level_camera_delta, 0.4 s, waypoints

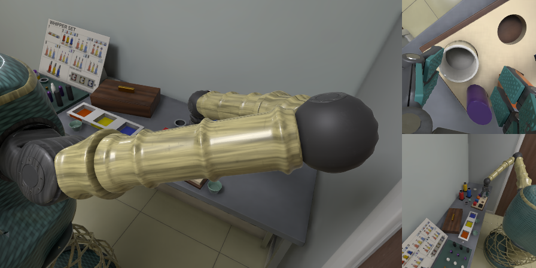R 49 673 691, 0 100 2, -23 -2 97, 73. Base. Camera 765, 7 63 77, 99 -10 0

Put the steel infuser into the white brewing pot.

R471449615501553501500 B500500500
